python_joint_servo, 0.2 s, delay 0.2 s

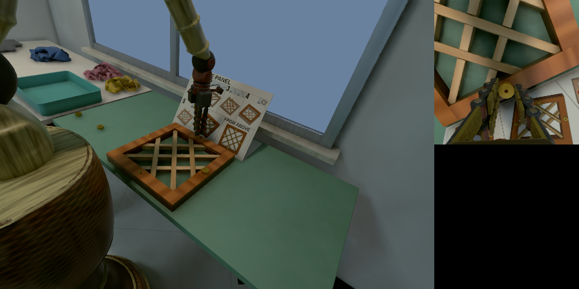R joints 12 24 34 88 0 34 -162, 593 -118 90, 0 0 -100, 50 86 0, 26. Torso joints 249. Base. Camera -67 -546 567, 73 37 -57, 52 -85 12
arm.servo_j([0.208, 0.417, 0.595, 1.530, 0.001, 0.594, -2.823])
arm.gripper.move(0.026)
torso.move(0.249)
base.move(0.000, 0.000, 0.000)

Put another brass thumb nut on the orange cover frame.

arm.servo_j([0.211, 0.419, 0.595, 1.528, 0.001, 0.595, -2.825])
arm.gripper.move(0.016)
